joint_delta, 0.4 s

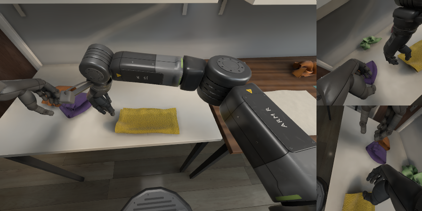R joints 99 -3 -86 79 -101 76 -153, 460 157 64, -16 -25 -95, 53 79 -30, 30, tips 15 24 124, 21 69 125, 4 69 125, -13 70 121, -27 71 110. L joints 90 85 -68 124 85 -65 35, 445 308 132, -3 -17 -99, -98 18 0, 30, tips 15 -24 124, 21 -69 125, 4 -69 125, -13 -70 122, -27 -72 109. Torso joints 175. Base. Head -5 42. Camera 162 -4 469, 61 -7 -79, -9 -100 2

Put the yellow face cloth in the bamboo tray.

R519514490528502476537501t500500500i500500500r500500501l500500500 L501500501500501499500501t500501500i500500500m500500500r500500500l500500500 B500500500
